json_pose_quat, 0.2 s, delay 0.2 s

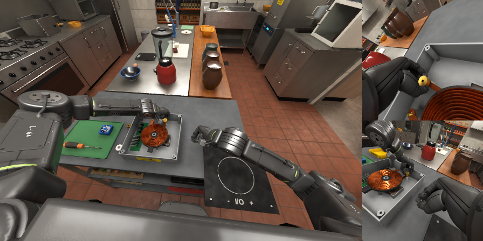R 399 -23 152, -6 43 -90, 99 16 1, 0, tips 13 36 102, 20 42 105, 4 41 105, -8 35 51, -18 34 46. L 564 147 58, -2 1 -100, -87 49 2, 16, tips 8 -25 103, 20 -54 105, 5 -55 105, -8 -35 48, -18 -34 43. Base. Head 6 51. Camera 129 8 624, 62 6 -78, 10 -99 0
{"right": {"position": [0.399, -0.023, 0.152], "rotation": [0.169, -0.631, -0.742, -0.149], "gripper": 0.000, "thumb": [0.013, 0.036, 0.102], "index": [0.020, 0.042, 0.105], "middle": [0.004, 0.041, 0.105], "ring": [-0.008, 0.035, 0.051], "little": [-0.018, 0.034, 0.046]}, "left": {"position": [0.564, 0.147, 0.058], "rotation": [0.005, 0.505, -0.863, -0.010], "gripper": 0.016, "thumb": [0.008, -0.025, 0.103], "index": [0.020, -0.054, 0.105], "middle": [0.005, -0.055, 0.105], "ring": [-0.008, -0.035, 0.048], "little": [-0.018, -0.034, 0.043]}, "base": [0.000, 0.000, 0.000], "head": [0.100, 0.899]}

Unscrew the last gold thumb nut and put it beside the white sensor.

{"right": {"position": [0.398, -0.023, 0.152], "thumb": [0.014, 0.037, 0.102], "index": [0.020, 0.040, 0.104], "middle": [0.004, 0.040, 0.104]}, "left": {"position": [0.567, 0.148, 0.058], "rotation": [0.002, 0.800, -0.600, -0.004], "gripper": 0.002, "thumb": [0.017, -0.044, 0.097], "index": [0.018, -0.043, 0.102], "middle": [0.004, -0.045, 0.101], "ring": [-0.008, -0.035, 0.047], "little": [-0.018, -0.035, 0.042]}}
